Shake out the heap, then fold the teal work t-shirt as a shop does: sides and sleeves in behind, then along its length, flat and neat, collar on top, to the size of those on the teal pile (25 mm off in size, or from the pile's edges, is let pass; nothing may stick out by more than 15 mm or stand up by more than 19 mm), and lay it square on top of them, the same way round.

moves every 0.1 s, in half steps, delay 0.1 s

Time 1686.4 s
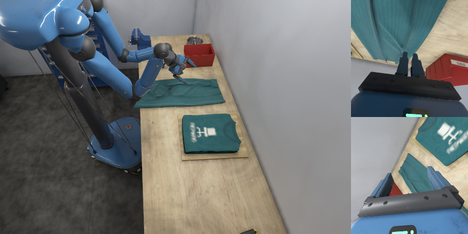C554 R521691454565574515455553428091e442716440 L515751526546589505485503599014e412723535

L505498502
hold
hold
R500500500
R500502500
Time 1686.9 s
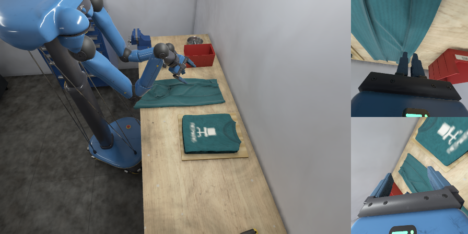C554 R521691454565574515456553428091e442716440 L518751527547588505489500599014e415722535

R500506500e498508501 Le500506500
R500512500e500514500 Le503512501
R500516500e500518500 Le504518500
R500520500e500522500 L500496500e506520499
R500524500e500526500 Le508522498
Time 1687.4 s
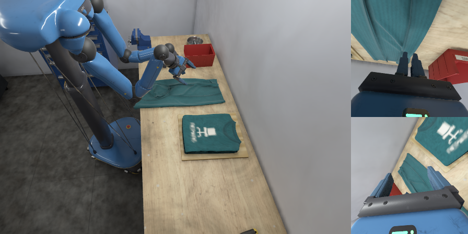C554 R521694454565574515456553428091e441718440 L518751527547588505489500599014e415724535

R500528500e500530500 Le511526499
R500532500e500534500 Le513530498
R498534501e500536500 Le513532498
R498536501e500538500 Le514532497
R500538500e498540501 Le517532498
